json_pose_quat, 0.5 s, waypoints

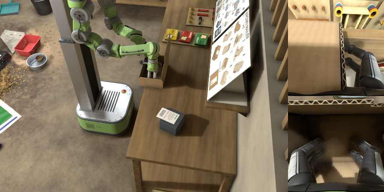R 480 -190 818, 2 0 -100, -1 100 0, 72, tips 18 -44 147, 18 44 147, -18 43 146, -18 -43 147. L 477 -34 813, 56 0 -83, -1 100 -1, 6, tips 18 12 129, 18 -11 127, -18 -10 128, -18 11 128. Base. Camera 759 -1583 2286, -16 63 -76, 98 20 -4
{"right": {"position": [0.480, -0.190, 0.818], "rotation": [0.008, -0.004, 1.000, 0.002], "gripper": 0.072, "thumb": [0.018, -0.044, 0.147], "index": [0.018, 0.044, 0.147], "middle": [-0.018, 0.043, 0.146], "ring": [-0.018, -0.043, 0.147]}, "left": {"position": [0.477, -0.034, 0.813], "rotation": [0.290, -0.006, 0.957, -0.001], "gripper": 0.006, "thumb": [0.018, 0.012, 0.129], "index": [0.018, -0.011, 0.127], "middle": [-0.018, -0.010, 0.128], "ring": [-0.018, 0.011, 0.128]}, "base": [0.000, 0.000, 0.000]}

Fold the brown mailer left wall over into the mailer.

{"right": {"position": [0.478, -0.192, 0.871], "rotation": [0.002, -0.006, 1.000, 0.000], "thumb": [0.018, -0.045, 0.146], "index": [0.018, 0.043, 0.146], "ring": [-0.018, -0.043, 0.146]}, "left": {"position": [0.479, -0.031, 0.816], "rotation": [0.302, -0.005, 0.953, 0.002], "gripper": 0.002, "thumb": [0.018, 0.009, 0.128], "index": [0.018, -0.009, 0.126], "middle": [-0.018, -0.006, 0.126], "ring": [-0.018, 0.007, 0.126]}}
